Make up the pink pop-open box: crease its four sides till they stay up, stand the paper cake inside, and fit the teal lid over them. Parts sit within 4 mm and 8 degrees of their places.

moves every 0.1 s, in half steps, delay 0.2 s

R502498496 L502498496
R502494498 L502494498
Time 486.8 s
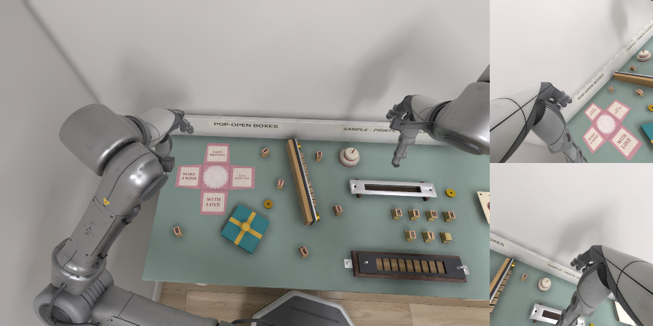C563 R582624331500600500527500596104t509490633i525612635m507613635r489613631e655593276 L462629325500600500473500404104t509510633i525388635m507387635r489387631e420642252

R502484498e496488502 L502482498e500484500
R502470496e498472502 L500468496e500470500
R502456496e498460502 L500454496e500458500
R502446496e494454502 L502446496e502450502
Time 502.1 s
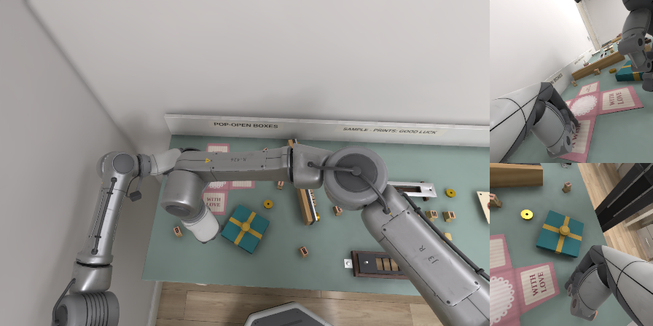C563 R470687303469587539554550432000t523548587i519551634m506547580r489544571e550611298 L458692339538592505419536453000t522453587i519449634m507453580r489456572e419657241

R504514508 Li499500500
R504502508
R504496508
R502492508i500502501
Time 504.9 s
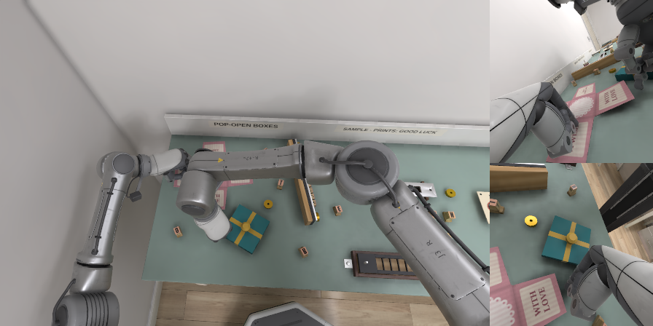C563 R477690305469587539554550432000t522547587i519550634m506547580r489544571e556612301 L458692339538592505419536453000t522453587i519450634m507453580r489456572e419657241

R509502522500522500500 L502498498500490500500e493500490
R509494528500526500500 L502498498500488500500
R507476522
R503458518
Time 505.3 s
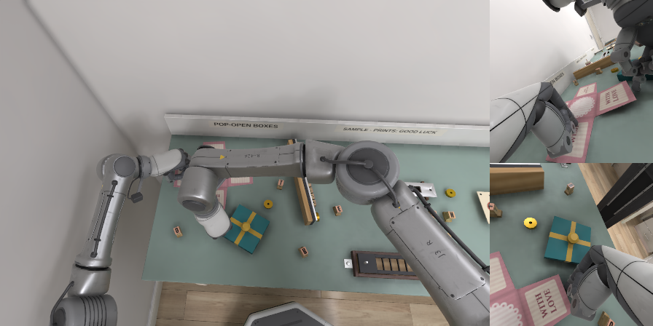C563 R478691308473587542547550427000t523548587i519551634m506547580r489544571e556612302 L458692339538592506421536450000t522453587i519449634m507453580r489456572e418657239

R501448524
R500450534504504502500
R500456544506510504500
R499466554510516507500
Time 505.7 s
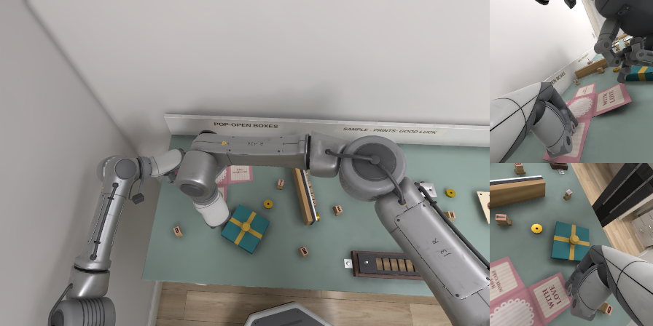C563 R478683313474587543545550426000t523548587i519551634m506547580r489544571e557609302 L458692339538592507422536448000t522453587i519449634m507453580r489456572e418658238

R499480560514520507500
R499498562518524507500
R497514560520524507500
R495526550518524507500
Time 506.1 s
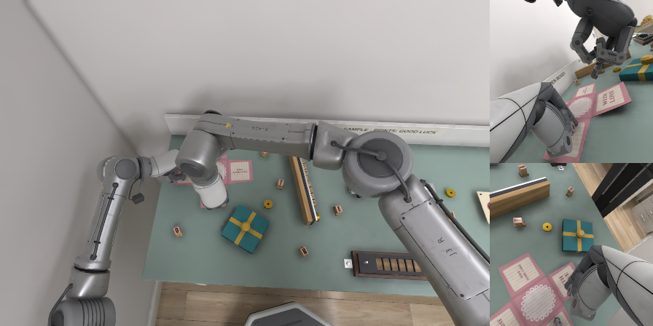C563 R477677325477582552533557425000t523548587i519551634m506547580r489544571e558605302 L458692339538592507422536448000t522453587i519449634m507453580r489456572e418658238

R498536542514524505500
R498540530508522502500
R499540520504518502500
R499534512502514500500
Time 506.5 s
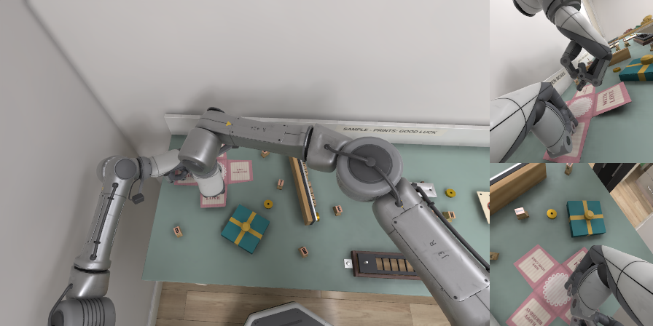C563 R476683337485575564518566427000t523548587i519551634m506547580r489544571e555608301 L458692339538592507422536448000t522453587i519449634m507453580r489456572e418658238

R500526504502510500500 L502496498
R502516500502506500500 L502494496
R504506498
R506500498
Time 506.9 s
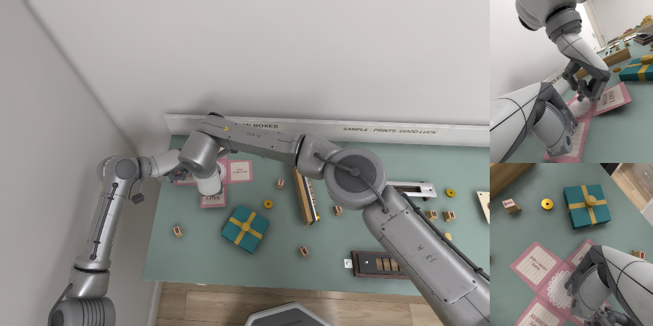C563 R476689339490575566511567426000t523548587i519551634m506547580r489544571e551613299 L458692339538592507422536448000t522453587i519449634m507453580r489456572e418658238

R506498498 L502496500
hold
L502496498
hold
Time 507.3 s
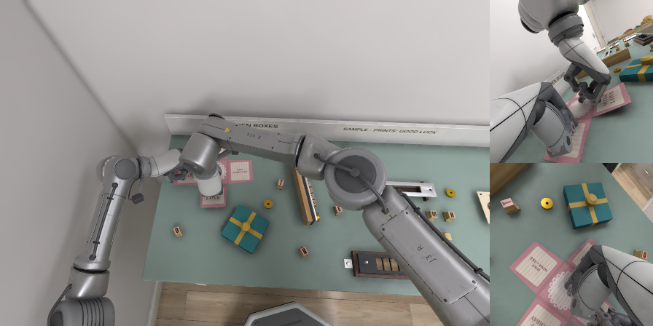C563 R476690339491574566511567427000t523548587i519551634m506547580r489544571e552614299 L458691339538592507422536448000t522453587i519449634m507453580r489456572e417657238

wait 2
R505482490498494500500 L504496498500498500500
R507468480496488500500
R508460458494484500500 L502498498500498500500
R509464438492482498500
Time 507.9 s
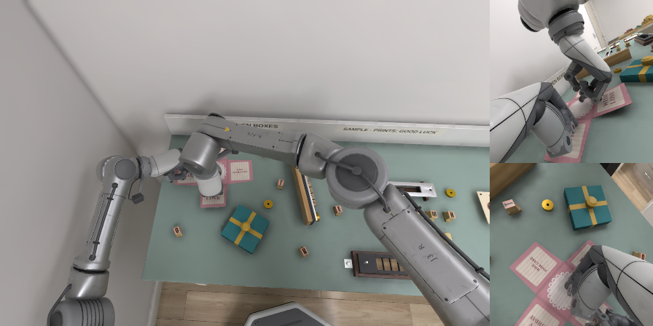C563 R476688338489575565513566426000t523548587i519551634m506547580r489544571e552613299 L458691339538592507423536448000t522453587i519449634m507453580r489456572e417657238

R510474426492480498500
R510484422492480498500
R510492420490478495500
R510498420490478495500
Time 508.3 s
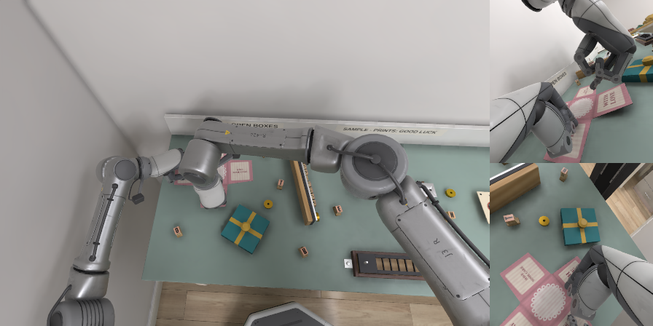C563 R477682325481578560523563426000t523548587i519551634m506547580r489544571e557607302 L458691339538592507423536447000t522453587i519449634m507453580r489456572e417658238

R508516430492480498500 L502500498
R507534446492480498500 L502502498
R505544472492482498500 L502504498
R504538494492486498500 L502504498
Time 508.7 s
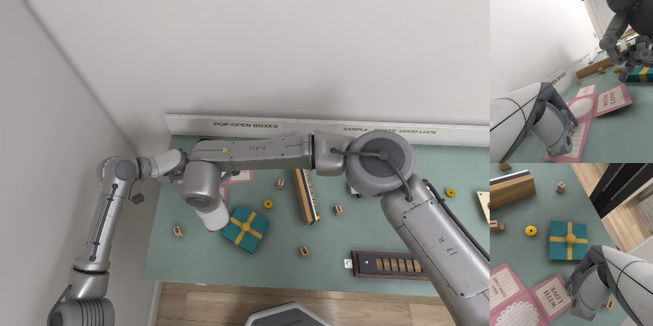C563 R478684310474581552536558427000t523548587i519551634m506547580r489544571e559605303 L458691339538592507423536447000t522453587i519449634m507453580r489456572e417658238

R504522502496492498500
hold
hold
R502498498 Li500498501
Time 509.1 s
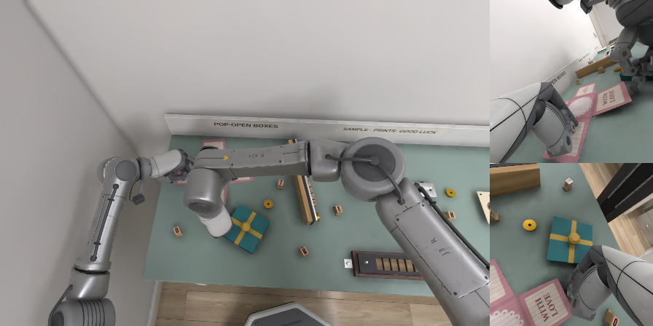C563 R479691308472584546543554428000t523548587i519551634m506547580r489544571e559611303 L458692339538592507423536447000t522453587i519449634m507453580r489456572e417658237

hold
R502502502494500498500 L504500498
R500504506490498495500 L504502498
R499504514
R501498518498500498500 Li499500500
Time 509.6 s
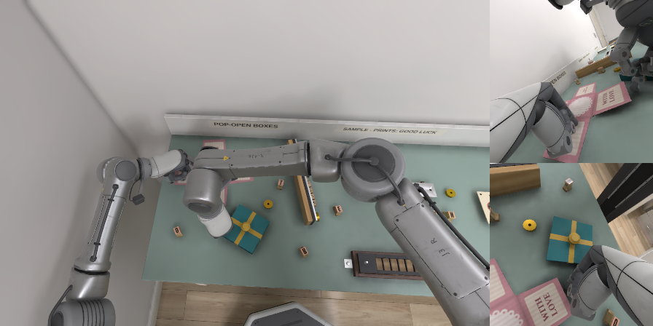C563 R479691308472585545544553428000t523548587i519551634m506547580r489544571e558612303 L458692339538592507423536447000t522453587i519448635m507453580r489456572e417658237

R501482516i499501500
R501466514
R501452520 Li500501500
R500448530
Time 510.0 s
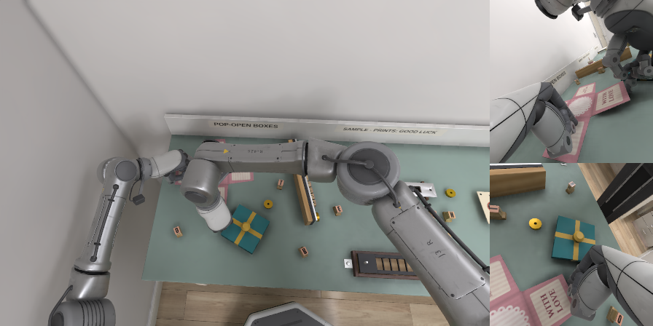C563 R478691312474587542545550426000t523548587i519551634m506547580r489544571e557613302 L458692339538592508423536447000t522453587i518447635m507453580r489456572e417658237

R500452542504506502500
R499462550508514506500
R497474558514520509500i500503501 Li500502499
R497486562518522507500 L502502498
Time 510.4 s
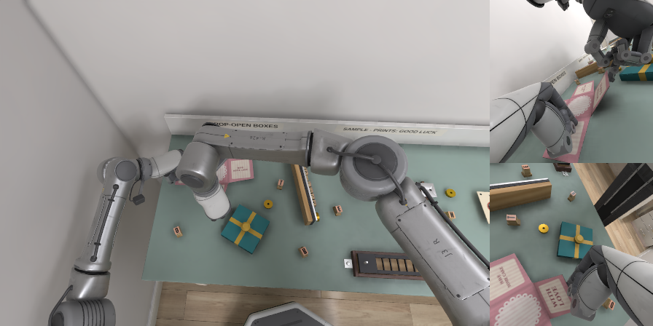C563 R478682316474587543545550426000t522548587i519550634m506547580r489544571e558608302 L458692339538592508423536447000t522453587i518447635m507453580r489456572e417658237

R497506560518524507500i499504501 Li500503499
R495520556518524507500
R498534548514524505500 Li501505498
R498540538512522505500i499504501 Li500503499
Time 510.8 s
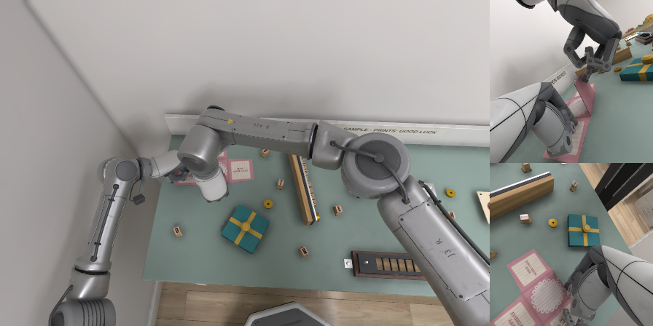C563 R477678331478580556529560426000t522548587i519551634m506547580r489544571e557606302 L458692339538592508423536447000t522453587i518447635m507453580r489456572e417658237

R497542524508520502500 Li500503499
R499536516504518500500i499505502 L502502498i501504499
R500530508500512500500 L502500498i500502499
R502522504500508502500
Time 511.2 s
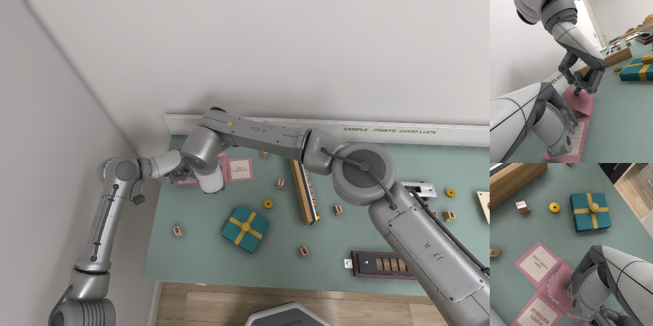C563 R476686340486574565516567427000t522548587i519551634m506547580r489544571e553611300 L458692339538592508423536447000t522453587i519449634m507453580r489456572e417658237

L502498498i500501500
R506506498i500502500
Ri500502501 L502498498i500501500
R506502500i499503501 L502496498i500502499
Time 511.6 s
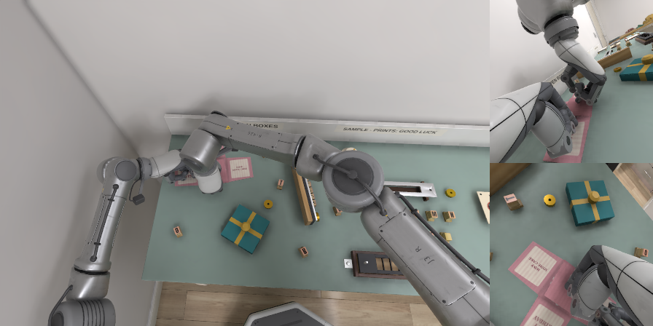C563 R476691342490574566511567426000t523548587i519550634m506547580r489544571e551615299 L458692339538592507423536447000t522453587i519449634m507453580r489456572e417658238

Ri499506502 Li500501499
Ri498508502
Ri499506502
Ri499507502
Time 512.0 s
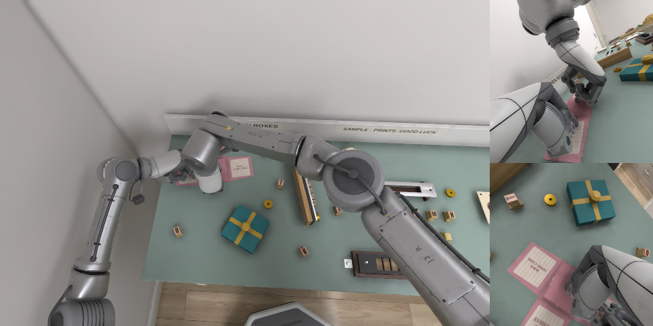C563 R476691342490574566511567426000t522547587i519548633m506547580r489544571e551615299 L458692339538592507423536447000t522453587i519452633m507453580r489456572e417658237

R504498496
R504484494500494500500i499508502
R503470490500488500500
R503456480500482500500i498508502 L502494498
R507450472498480500500i499506502 L502492498
R510452464492478498500i499502501 L504492498
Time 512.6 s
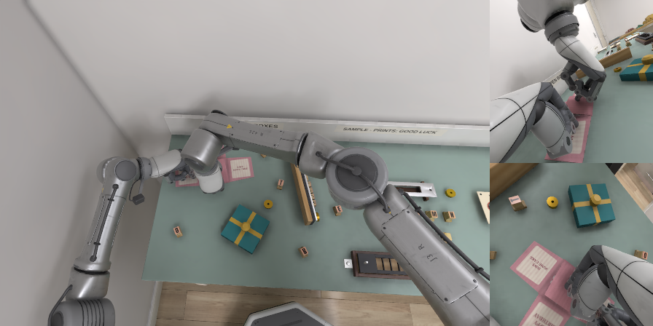C563 R476688341487574566514567427000t522547587i519551634m506547580r489544571e553613300 L458692339538592507423536447000t522453587i519452633m507453580r489456572e417658237

R508460460488480495500i500499500 L504492498
R506472460486482495500 L502490498
R506482460488484495500i500498499 L500488498
R506484460490486495500 L502488498
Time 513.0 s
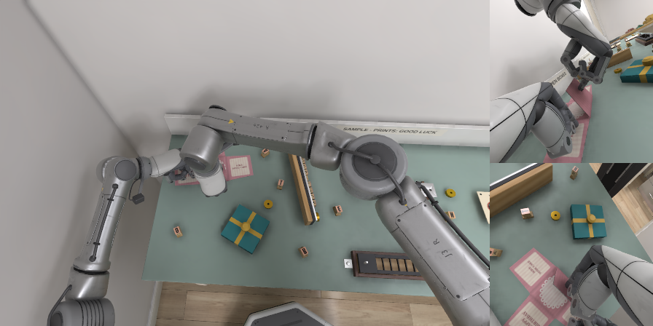C563 R477680335479576561524565427000t523548587i518554635m506547580r489544571e557606302 L459691339538592507423536447000t522453587i519452633m507453580r489456572e417658238

R506482460492488496500 L504490498500498500500
R505484472496490500500 L504490498496490502500
R503488486502494504500i500502501 L504488498490480503500
R500490494506494504500 L504482498484474503500
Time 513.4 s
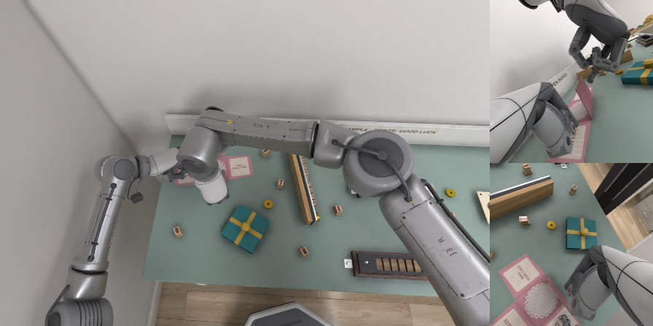C563 R477676326475582552535557426000t522547587i519549634m506547580r489544571e558604302 L458689339538592508423536447000t522453587i519452633m507453580r489456572e417657237

R500488494508494506500 L504480498482470503500
R500486494508492506500 L502478498482466503500
R500484492508492506500 L502478498482466505500
R500484492508492506500 L502476498482466505500
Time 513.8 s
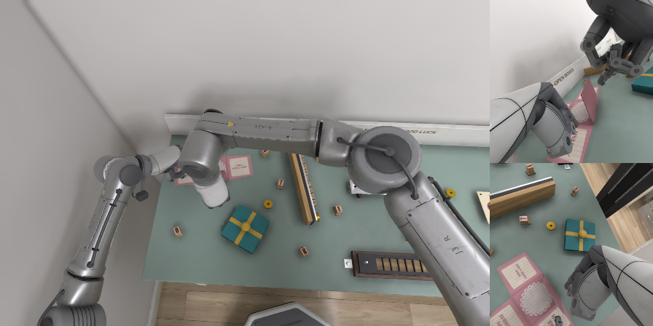C563 R477674324470580553537561430000t523548587i519551634m506547580r489544571e561602303 L458686339535594504433528431000t522453587i519452633m507453580r489456572e414655235

R498484494510494507500 L500478498480468503500
R498486496510494507500 L494482498480468503500
R498486494508492506500 L490488497482466503500
R498486496508492506500 L486494497482466505500
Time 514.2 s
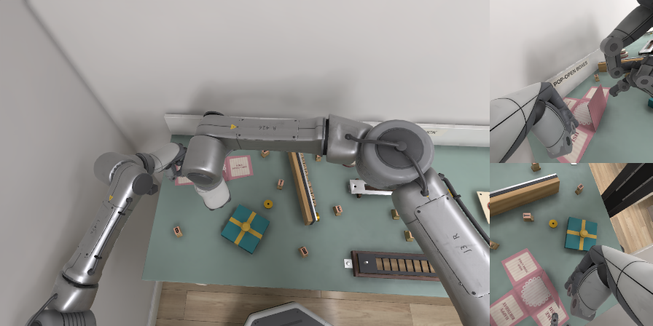C563 R476671323464575555538566435000t523548587i519551634m506547580r489544571e563599304 L458683339532595500449517416000t522453587i519452633m507453580r489456572e411651233

R498484498508494506500 L486500495482468505500
R498486500508494508500 L484502495480468505500
R498488504510492509500 L484504495480466505500
R498490508510492507500 L486506495482466505500
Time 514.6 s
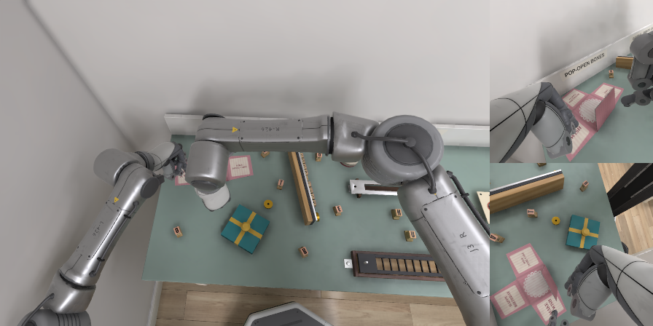C563 R475668323458570558538571441000t523548587i519551634m506547580r489544571e565596304 L455681338530595494471503404000t522453587i519452633m507453580r489456572e409649233

R497492510510492507500 L488506495482468505500
R498494508508492506500 L486506497480468503500
R497496510508494506500 L486506497480466503500
R497498512508494506500 L486506495482466505500
